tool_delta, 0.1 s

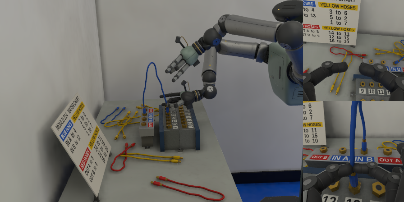R 44 569 1755, -97 20 -15, -15 0 99, 0, tips 0 -10 129, 23 78 145, 0 6 131, -23 78 145. L 52 343 1516, -82 58 1, 1 0 100, 16, tips 0 18 129, 23 -102 129, 0 -16 131, -23 -101 131. Base. Camera 726, -2 30 95, 100 5 0

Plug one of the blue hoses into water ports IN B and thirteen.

R482501501500499499501t500519485i500500500m500472476r500500500 L500500501500500500501t500500500i500500500m500499500r500498498 B500500500
